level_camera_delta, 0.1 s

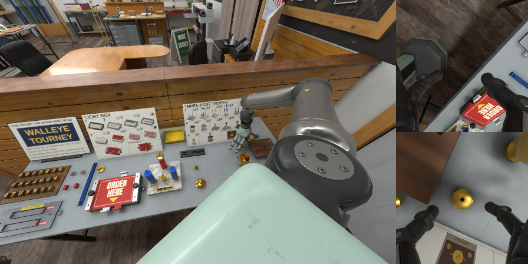R 305 719 535, 12 98 -13, -75 0 -67, 66, tips 0 -43 144, 23 102 130, 0 41 146, -23 103 129. L -558 559 -62, 0 100 0, -66 0 75, 56, tips 0 37 145, 23 -95 136, 0 -36 147, -23 -95 136. Base. Camera 784, 0 75 66, 100 0 0

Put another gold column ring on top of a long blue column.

R500513500500500500492t500505500i500500500m500495500r500499500 L500500500500500500501t500500500i500496496m500501500r500496496 B500500500
